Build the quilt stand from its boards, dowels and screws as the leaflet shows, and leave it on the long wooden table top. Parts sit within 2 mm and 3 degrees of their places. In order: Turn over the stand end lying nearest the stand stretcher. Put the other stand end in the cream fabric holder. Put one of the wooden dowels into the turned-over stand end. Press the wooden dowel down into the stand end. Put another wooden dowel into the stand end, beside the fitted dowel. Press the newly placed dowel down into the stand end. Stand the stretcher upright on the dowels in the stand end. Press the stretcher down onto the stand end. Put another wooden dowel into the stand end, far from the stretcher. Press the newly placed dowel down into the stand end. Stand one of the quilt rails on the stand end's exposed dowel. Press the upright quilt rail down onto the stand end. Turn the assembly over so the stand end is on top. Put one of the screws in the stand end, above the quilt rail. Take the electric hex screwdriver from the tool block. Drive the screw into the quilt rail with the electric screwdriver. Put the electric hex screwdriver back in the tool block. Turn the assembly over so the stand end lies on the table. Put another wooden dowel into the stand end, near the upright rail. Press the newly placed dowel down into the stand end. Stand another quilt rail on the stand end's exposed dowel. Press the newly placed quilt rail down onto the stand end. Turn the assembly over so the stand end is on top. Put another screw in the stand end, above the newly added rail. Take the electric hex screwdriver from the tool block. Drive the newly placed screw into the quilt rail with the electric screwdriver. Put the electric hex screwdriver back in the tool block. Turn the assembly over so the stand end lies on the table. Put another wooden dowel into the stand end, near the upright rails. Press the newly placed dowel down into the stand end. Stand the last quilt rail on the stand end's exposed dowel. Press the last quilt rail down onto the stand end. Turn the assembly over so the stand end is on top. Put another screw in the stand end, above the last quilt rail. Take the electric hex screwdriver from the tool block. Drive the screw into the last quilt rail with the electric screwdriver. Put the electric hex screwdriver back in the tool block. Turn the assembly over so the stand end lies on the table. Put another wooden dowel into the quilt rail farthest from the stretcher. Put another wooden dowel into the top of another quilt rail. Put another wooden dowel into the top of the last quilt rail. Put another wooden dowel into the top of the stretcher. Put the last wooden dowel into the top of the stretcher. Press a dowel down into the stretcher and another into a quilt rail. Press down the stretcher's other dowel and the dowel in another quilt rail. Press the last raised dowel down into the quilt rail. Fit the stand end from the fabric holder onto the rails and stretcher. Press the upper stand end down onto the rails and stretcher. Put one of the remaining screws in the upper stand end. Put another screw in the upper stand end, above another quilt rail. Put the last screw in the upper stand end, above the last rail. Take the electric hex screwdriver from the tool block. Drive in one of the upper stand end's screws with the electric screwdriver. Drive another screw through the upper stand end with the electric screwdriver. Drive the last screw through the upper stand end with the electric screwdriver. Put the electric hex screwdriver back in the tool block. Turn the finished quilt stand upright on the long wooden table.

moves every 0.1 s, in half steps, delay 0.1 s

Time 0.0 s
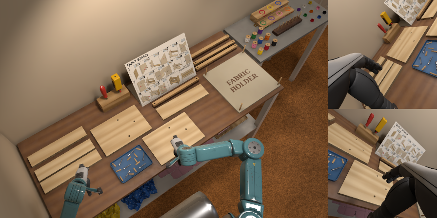C559 R514838391500600500473500596096t515488623i521606624m504606625e593800378 L414828352501600500527500404096t515512623i521394624m504394625e399835288

hold
B504496502
B513488509
B525478516
B534470521
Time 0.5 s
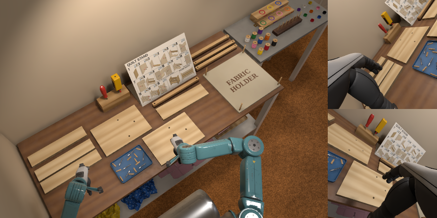C559 R514837397500600500471500596096t515488623i521606624m504606625e594800386 L415828355501600500529500404096t515512623i521394624m504394625e402835292

B536468522
B532472520
B522481514
B509492506
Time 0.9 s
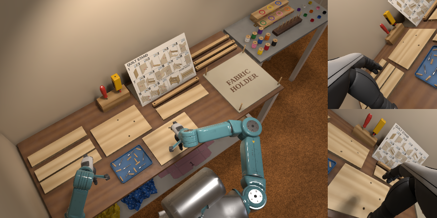C559 R515838414500600500465500594096t515488623i521606624m504606625e594800406 L419828366500600500535500406096t515512623i521394624m504394625e408835301

hold
hold
hold
hold
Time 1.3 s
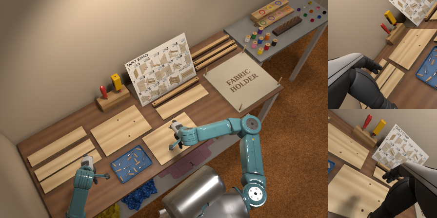C559 R515838413500600500465500594096t515488623i521606624m504606625e594800406 L418828365501600500535500406096t515512623i521394624m504394625e408835300

hold
hold
hold
Lt517491502i501493497m500497500
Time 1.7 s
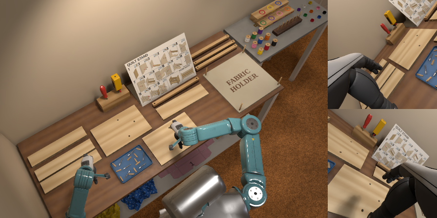C559 R515838413500600500465500594096t515488623i521606624m504606625e594800406 L418828365501600500535500406096t515512623i521394624m504394625e408835301

Lt548461497i502480490m500484497
Lt559431479i504471482m500471491
Lt537412459i505469476m500463482
Lt499421455m500470481
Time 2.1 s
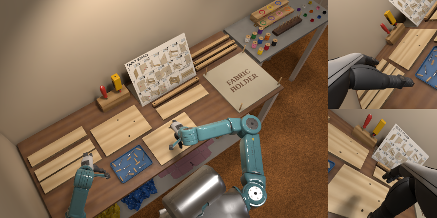C559 R515838413500600500465500594096t515488623i521606624m504606625e594800406 L418828365501600500535500406068t578448606i525366608m504364617e408835301

Lt481450470m500485488
Lt484477485i500497497m500494494
Lt492495499i496509509m500504503
Lt494512508i491540526m499539520
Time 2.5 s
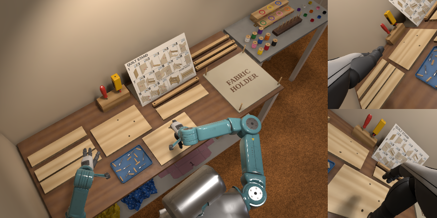C559 R515838413500600500465500594096t515488623i521606624m504606625e594800406 L418828365501600500535500406030t561399576i526360601m504349605e408835301

Lt487527513i491572528m500589508
Lt477540508i495579514m502596471
Lt469543496i499552501m503563451
Lm502521462
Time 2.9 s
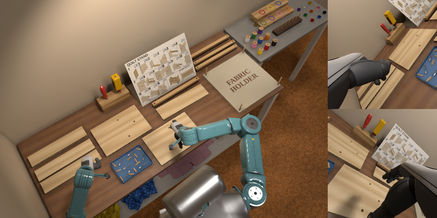C559 R515838413500600500465500594096t515488623i521606624m504606625e594800406 L418828365501600500535500406000t536437587i517444627m505453590e408835301

Lt487517495i500504499
Lt493505496i500501500m500501495
Lt497502498
Rt518509502i501507497m500503500 Lt498502499m500500499
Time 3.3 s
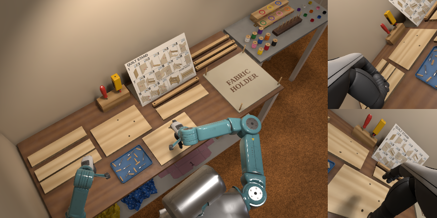C559 R515838413500600500465500594096t515488623i521606624m504606625e594800406 L418828365501600500535500406000t523454582i517450625m506456574e408835301

Rt548539497i502520490m500516497 Lt498502499
Rt559569479i504529482m500529491
Rt537588459i505531476m500537482 Li500501500
Rt498579455m500529481
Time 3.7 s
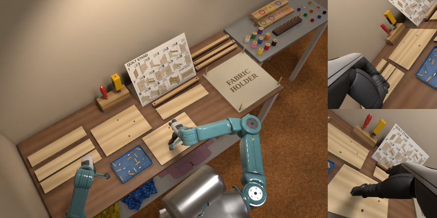C559 R515838413500600500465500594068t578551606i525634608m504636617e594800406 L418828365501600500535500406000t522456581i517452625m506456574e408835301

Rt481550470m500515489
Rt484522486i500503497m500506494
Rt493505499i496491509m500494505
Rt495488508i491460526m500456521
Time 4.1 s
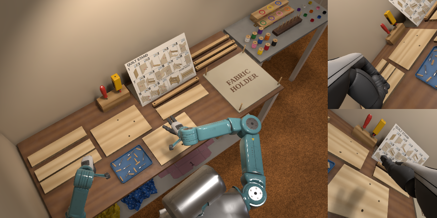C559 R515838413500600500465500594029t561600576i526640601m504649608e594800406 L418828365501600500535500406000t522456581i517453624m506456574e408835301

Rt487473512i491428528m500412504
Rt476460507i495421514m502406465
Rt469457496i499448501m503441448
Rt476470494
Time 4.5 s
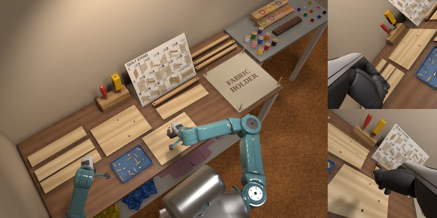C559 R515838413500600500465500594000t537563587i517556627m506546588e594800406 L418828365501600500535500406000t522456581i517453624m506456574e408835301

Rt486485494i500496499
Rt494494498i500499500
R502502502t498499498m500500499 L502502502
R507512517502500504500t498498499i500497499 L509510511502498498500e499500492
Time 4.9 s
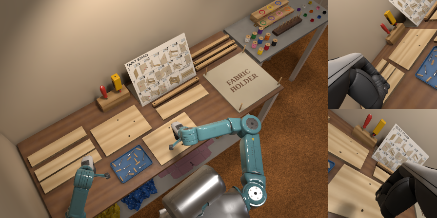C559 R515838413500600500465500594000t524546583i517550625m506544575e594800406 L418828366501600500535500406000t522456581i517453624m506456574e408835301

R513524533501498508500 L520522522506496499500e497498486
R522538552503496512500t499499499 L535534537510494497500e494494479
R528548569505496514500t499500498 L546544550512494495500e495494486
R535556581506496519500 L553552559514494495500e507514507
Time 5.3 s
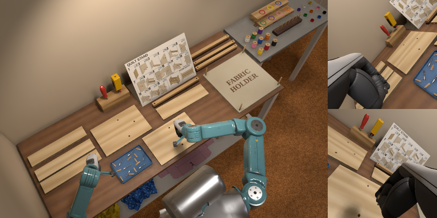C559 R518845423492600502463495593000t522544581i517548625m506544575e604807405 L425835373503600506538504408000t522456581i517453624m506456574e407834298

R537560587506494521500t499500499 L557556563516492495500
R538562590506494521500 L561560565516492495500
R538562590506494521500 L559558565517492493500
R537562589506494521500 L559558565519492494500
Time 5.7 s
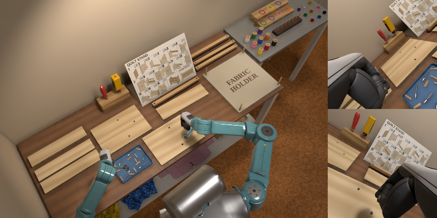C559 R526858442478597505461486591000t521545580i517548625m506544575e618815400 L437847387506598517544513411000t522456581i517453624m506456574e414844305

R537562589506494521500 L559558565518492496500
R537562589506496521500 L559558565516492495500
R537562587506496521500 L559558563516492495500e562558529
R532554577506496519500 L559558563516492495500
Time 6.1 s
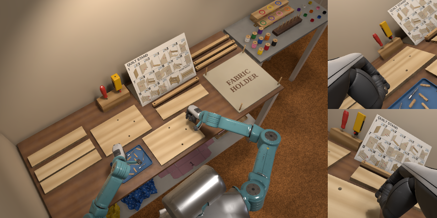C559 R533870461464593508460477589000t521544580i517548625m506544575e622822397 L449859401508595529550522416000t522456581i517453624m506456574e425855312

R525544562505496514500 L559558563516492495500
R516530544503498510500 L557558565516492495500
R511518531503498508500 L557558563516492495500
R505508516 L550550554516494495500
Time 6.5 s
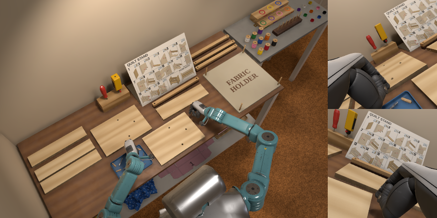C559 R537877471456589509460471587000t521544580i517548625m506544575e620824398 L462871415509591540555529422000t522456581i517453624m506456574e438864317

L540540544512496497500
L527528532508496499500
L518518522506496499500
L509510509
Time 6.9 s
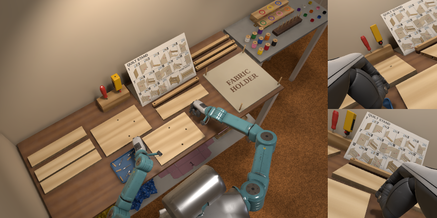C559 R537878471456589510460471587000t521544580i517548625m506544575e619824398 L468877422509588546558533426000t522456581i517453624m506456574e446867320

hold
hold
hold
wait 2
R500520498 L498518502
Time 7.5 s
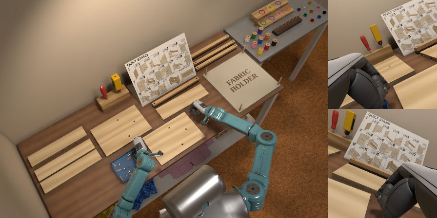C559 R537878471456589510460471587000t521544580i517548625m506544575e619824398 L469878423509588547559533426000t522456581i517453624m506456574e447868320

R500540498500502500500 L498538504
R500552500 L500550504e501506488
R500548500 L502548502
R500538500 L500538500
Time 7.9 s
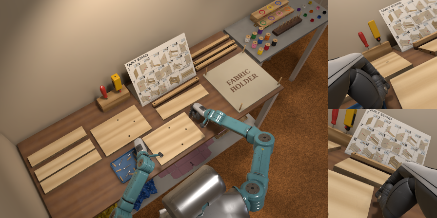C559 R537888471456589510461471587000t521544580i517548625m506544575e617828398 L469888423509588547559533426000t522456581i517453624m506456574e447869318

R498524498 L502526500
R494512496 L506512503
R492504495 L508504505
L506500504
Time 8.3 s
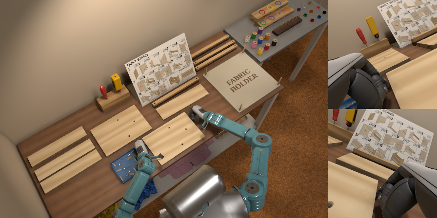C559 R536890471456589510461471587000t521544580i517548625m506544575e616831397 L470890424509588547559533426000t522456581i517453624m506456574e449870317

Ri500499500
hold
Li500498501
hold
R496500498 L504500502
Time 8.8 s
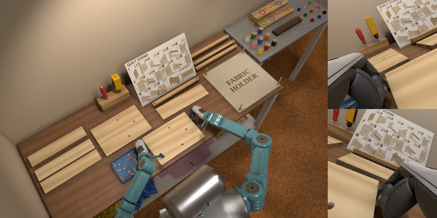C559 R536890471456589510461471587000t521544580i517548625m506544575e616831397 L470890424509588547559533426000t522456581i518453624m506456574e449870317

R491500493 L508500505
R487500491 L511498509
R485500491 L515498509
R481500490 L517500510i500499500
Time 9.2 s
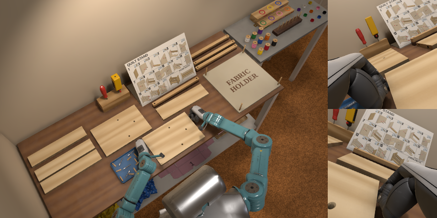C559 R536890470457590511461471588000t521544580i517549625m506544575e616832397 L470890425508588546559533426000t522456581i517451625m506456574e450870318

R479500488 L517500510
hold
Ri501497499 Li501505499
Ri501496499 L517498508i500503499
Li501504499
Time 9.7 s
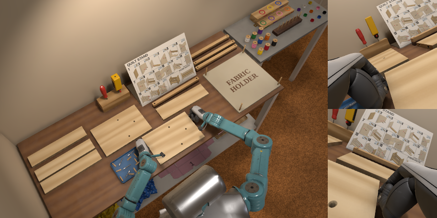C559 R536890470457590511462471588000t521544580i517550625m506544575e616832396 L470890425507588546560533427000t522456581i516448626m506456574e451870319

Ri501495498 Li501505499
R479496488 L518496506
R477480488 L519478508
R477458488i501492497 L521456508i501505498
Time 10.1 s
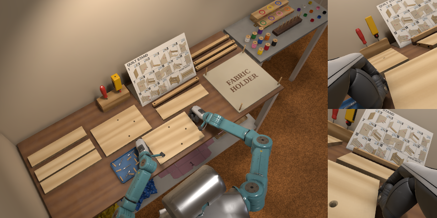C559 R536889470458590511462471588000t521544580i516552626m506544575e616832397 L470889425507589546560533427000t522456581i517451625m506456574e451869319

R475428486 L521426508
R475410486i502490497 L521408508
R475396486 L521394508i500503499
R475388486i502487496 L521386508
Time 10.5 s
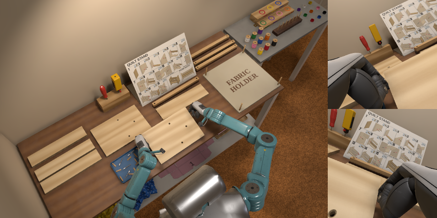C559 R536873470458590512463471588000t521544580i516553626m506544575e620825397 L470873425507589546560533427000t521457581i518454624m506456574e450866324

R473382486i502489496 L519382508
R473382486i502488496 L519382508i500501500
R475382486 L519384508
R477386488500494504500 L521388510
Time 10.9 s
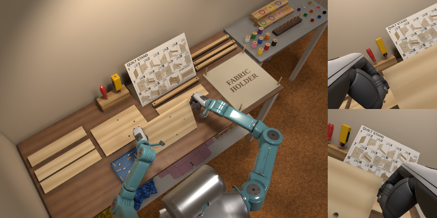C559 R536850470458590512463471588000t521544580i517551625m506544575e623815398 L470850425507589546560533427000t521456581i517451625m506456574e450859335

R484400499505494508500i502487495 L529402519510504501500
R493420515513492513500 L537422531517504508500
R507450537521492518500 L550452548523504512500
R514474549526492522500 L555476561529504517500
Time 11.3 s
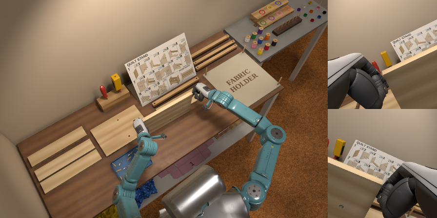C559 R539834476453586519463461584000t521544580i517546624m506544575e624811398 L473834431502585553558542430000t521456581i517450625m506456574e453852343

R510508543522492520500i502491496 L550510552527504514500i501507498
R504538526517494515500 L541542536519504510500
R497570506i501493497 L529572515512504505500
R495586486i501493497 L528588496
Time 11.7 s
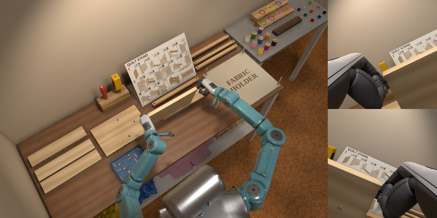C559 R544842485445579527465448578000t521544580i518544623m506544575e625817397 L478842438495577563554556437000t521456581i518454624m506456574e457856341

R506578458 L543580472
R520558435i501496498 L558560451i501503499
R529548418i501497499 L570550434i500502499
R534566413 L572560432i501503499
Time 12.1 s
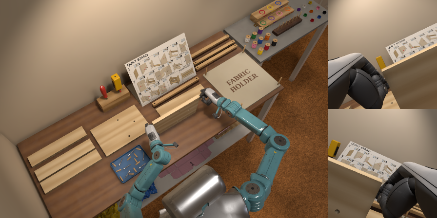C559 R551853475444577529466446577000t521544580i517547624m506544575e634822390 L486854428494576565554557438000t521456581i517452624m506456574e460866331

R531580418i501494498 L570570438
R527582422 L567580442i501503499
R520590429i501496498 L558588451i500502499
R513592439 L552588458
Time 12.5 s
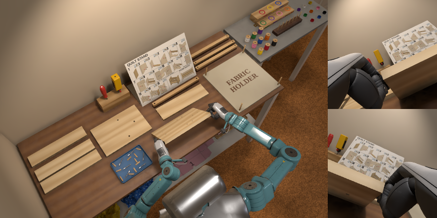C559 R561869461445578528466448578000t521544580i517546624m506544575e644830377 L496870414494577564554557437000t521457581i518455624m506456574e464874318

R504586452i501496499 L543582472
R495574463i501495498 L536570483i500501500
R488554473i500497499 L529548492502506496500i500498501
R486536479i501494498 L524530498i500501500
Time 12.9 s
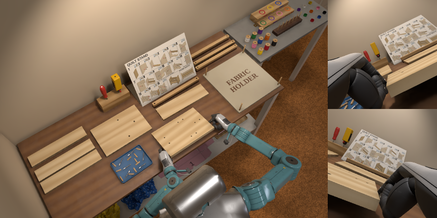C559 R565884455445579528465448578000t521544580i517550625m506544575e645838371 L500885409494577564553557437000t521457581i517453624m506456574e466877310

R483518483 L520512502i500501500
Li500502499
Ri502491497
Ri502491497
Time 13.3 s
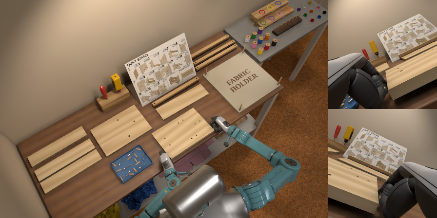C559 R565886455445579528466448578000t521544580i517550625m506544575e644839371 L500887408494577564553556437000t521456580i517453624m506456574e466877309

Ri502490496
R477506490 L515500509i500501500
R474514494i502490496 L511508515
R470518497 L509512517i500499500
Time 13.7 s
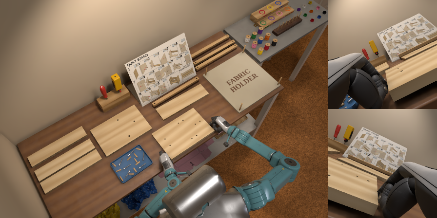C559 R565888455445579528466448578000t521544580i517549625m506544575e644840371 L500889408494577564553556437000t521456581i517453624m506456574e466877309

R470516497i502490496 L511510517
R474512494i502490496 L513504513
Ri502490496
hold
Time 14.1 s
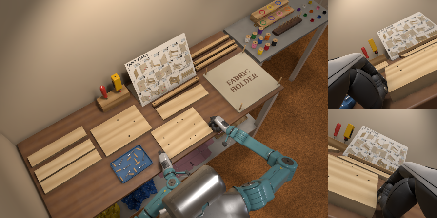C559 R564889457445578528466448578000t521544580i517547624m506544575e642841373 L499891410494577564554556437000t521456580i517449625m506456574e466877309

Ri502491497
Ri501492497
L517496508i501505499
R487504493500498502500 L510498503
R496502498 L504498500
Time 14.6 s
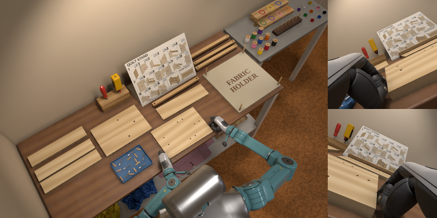C559 R564889457445578528466448578000t521544580i517546624m506544575e642841373 L498891410494577564554556437000t521456580i517449626m506456574e465877309

R504502502i501494498 L496498496
R511500507500500500500 L493500493i501506498
R513500509500502498500i501495498 L491500493i501505498
R511498507i500502501 L490500495i500501500
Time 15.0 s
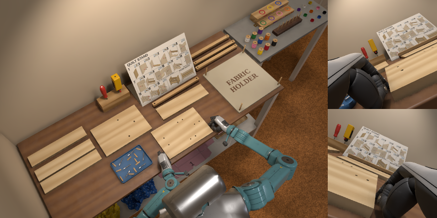C559 R565889458444578528466447578000t521544580i518543623m506544575e642839374 L498890409496576565553556437000t521456580i518454624m506456574e463877307

R506498504i499504502 Li499497501
Ri499505502 L496502500
Ri499502501
Ri500502501
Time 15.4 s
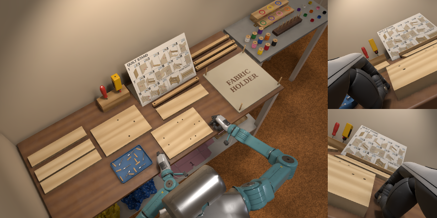C559 R566889458445578528466448578000t521544580i517547624m506544575e642839374 L496891408496576565553556437000t521456580i517453624m506456574e463877307

hold
R502490500 L500492500
R502472500 L498478500
R502448500 L498462498
R502426498498498498500 L498454498e493496511
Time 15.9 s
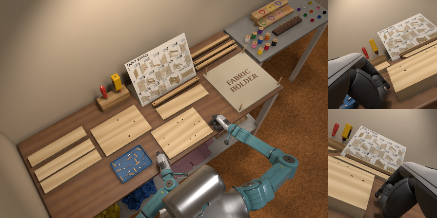C559 R566885458445578528466448578000t521544580i518548625m506544575e644836374 L496888408496576565553556437000t521456580i517453624m506456574e463877307

R499408490496496498500 L498456498
R498400480492494497500 L498468500
R496396472490492495500e526408500 L498482500
R499394468490492495500e525426488 L500492500
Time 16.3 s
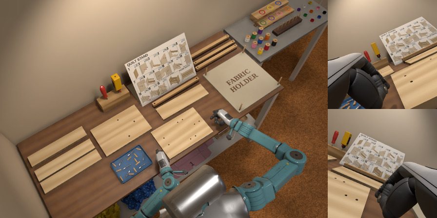C559 R566866456446580524462451579000t521544580i518548625m506544575e650818375 L496880408496576565553556437000t521456580i517453624m506456574e462877309

R493396465490490495500
R493394467490490497500
R491392467490490497500
R493392467490490495500
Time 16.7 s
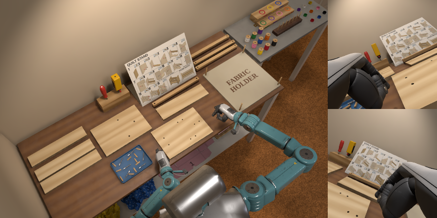C559 R565841448447584514455458579000t521544580i518548625m506544575e653809372 L496879408496576565553556437000t521456580i517453624m506456574e462877309

R493392469490490495500
R495392469490490495500
R493394469488492497500
R495394469488492497500
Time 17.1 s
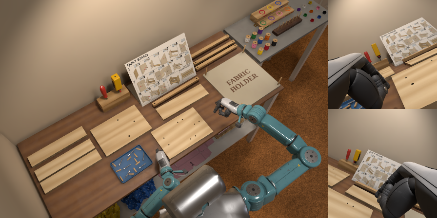C559 R564822441450586506449465578000t521544580i518548625m506544575e653806373 L496879408496576565553556437000t521456580i517453624m506456574e462877309

R495394469490492495500
R495394469490490495500
R494394471490490495500
R494396471490492495500e465462539
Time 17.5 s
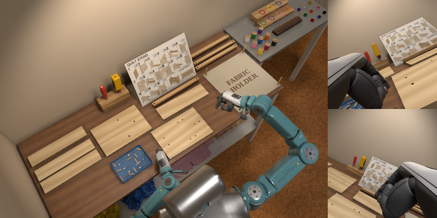C559 R563799435452588497443472577000t521544580i518548625m506544575e647802380 L496879408496576565553556437000t521456580i517453624m506456574e462877309

R494404471492492495500
R494418473492494495500
R496438482494494497500
R497458490496496498500
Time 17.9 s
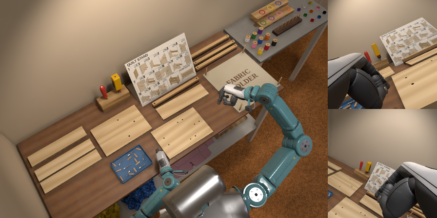C559 R562779428456589489438479575000t521544580i518548625m506544575e640794386 L496879408496576565553556437000t521456580i517453624m506456574e462877309

R499476494
R500488496
hold
hold
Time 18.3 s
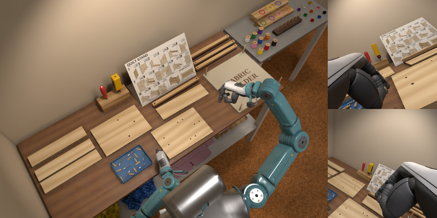C559 R562776427456589488437480575000t521544580i518548625m506544575e638792387 L496879408496576565553556437000t521456580i517453624m506456574e462877309

hold
L483496513496502502500
L466490527490506503500
L446482542485508507500
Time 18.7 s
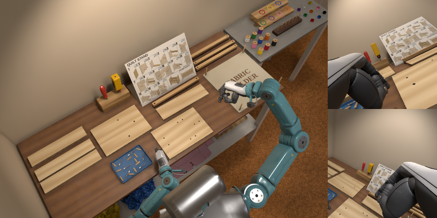C559 R562776427456589488437480575000t521544580i518548625m506544575e638792387 L492879411497578562551555434000t521456580i517453624m506456574e460875311

L436472549483510507500e446470546
L427456550481514506500
L426442548484516505500
L430430540488516503500
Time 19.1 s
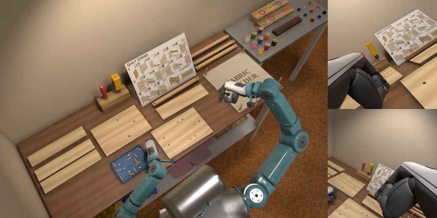C559 R562776427456589488437480575000t521544580i518548625m506544575e638792388 L478870420498585552542548423000t521456581i517453624m506456574e448868321

L437422535490516501500
L445414527492516499500e445440535
L452408520494516497500e447438532
L459402511498518498500
